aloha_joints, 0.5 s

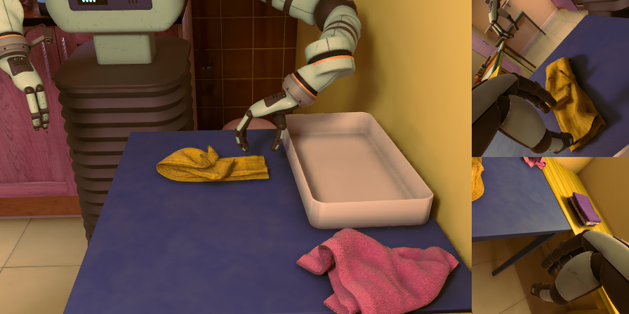R joints 82 60 -80 129 66 -72 89, 434 -78 922, 1 0 -100, 86 51 1, 22, tips 13 22 105, 18 57 106, 4 57 105. L joints 26 67 -21 94 137 -90 -49, 432 321 861, 0 -11 -99, -3 99 -11, 40, tips 13 -13 104, 18 -66 105, 3 -66 105. Torso joints 236. Base. Camera 1234 259 1271, -88 2 -48, 2 100 -1
[0.460, 1.171, -0.365, 1.633, 2.383, -1.567, -0.848, 0.49, 0.013, -0.013, 0.104, 0.018, -0.066, 0.105, 0.003, -0.066, 0.105, 1.424, 1.039, -1.403, 2.253, 1.147, -1.265, 1.551, 0.28, 0.013, 0.022, 0.105, 0.018, 0.057, 0.106, 0.004, 0.057, 0.105, 0.236, 0.000, 0.000, 0.000]

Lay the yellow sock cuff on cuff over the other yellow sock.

[0.459, 1.166, -0.368, 1.632, 2.385, -1.573, -0.858, 0.50, 0.013, -0.013, 0.104, 0.018, -0.066, 0.105, 0.003, -0.066, 0.105, 1.415, 1.068, -1.401, 2.266, 1.146, -1.264, 1.550, 0.28, 0.013, 0.022, 0.105, 0.018, 0.057, 0.106, 0.004, 0.057, 0.105, 0.236, 0.000, 0.000, 0.000]
